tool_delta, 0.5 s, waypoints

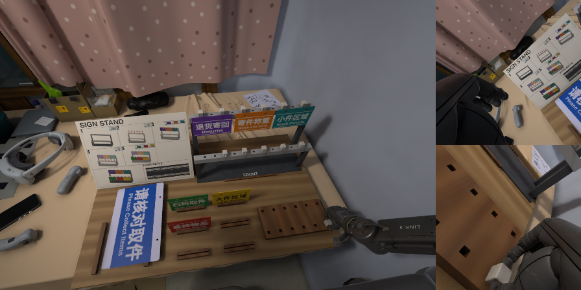R 409 745 254, 11 99 2, -14 0 99, 10, tips 13 23 105, 13 55 106, 5 37 62, -8 34 55, -18 33 50. L -411 239 81, 0 100 0, 14 0 -99, 81, tips 13 10 103, 18 -89 104, 3 -90 105, -11 -90 102, -24 -88 86. Base. Head -8 50. Camera 821, 0 77 64, 100 0 0

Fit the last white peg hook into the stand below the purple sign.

R500500500500500500490t501513496i502486495m500500498r500500498l501500498 L500500500
